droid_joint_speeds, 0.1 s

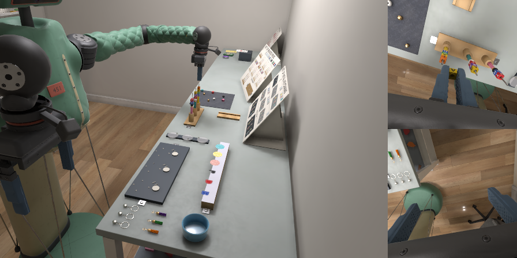R joints 18 109 -5 123 112 -91 30, 508 -538 1192, 0 0 -100, 0 -100 0, 110. L joints 72 85 -63 124 -86 99 44, 567 499 1063, 0 0 -100, 10 -100 0, 12. Torso joints 654. Base. Camera 834 -859 1526, -18 86 -48, 97 23 4

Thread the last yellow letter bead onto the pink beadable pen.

[0.01, 0.00, 0.00, 0.00, 0.00, 0.00, 0.00, 0.00, 0.03, -0.36, 0.10, 0.25, 0.00, 0.17, 0.28, 0.92, 0.000, 0.000, 0.000, 0.00]
